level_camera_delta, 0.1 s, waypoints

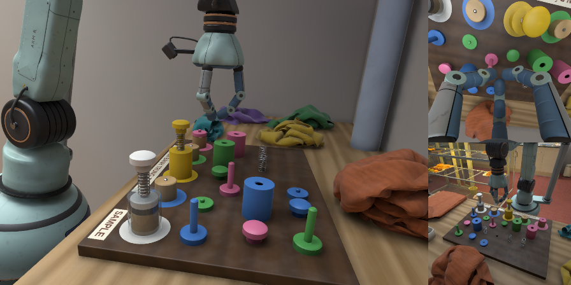R 8 120 551, -1 100 1, 49 0 87, 8, tips 0 -13 143, 10 6 142, -9 5 142. Base. Camera 297, 1 31 95, 100 -4 0

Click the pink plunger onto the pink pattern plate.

R529528480500501499498t500503499i495497498m505497498 B500500500
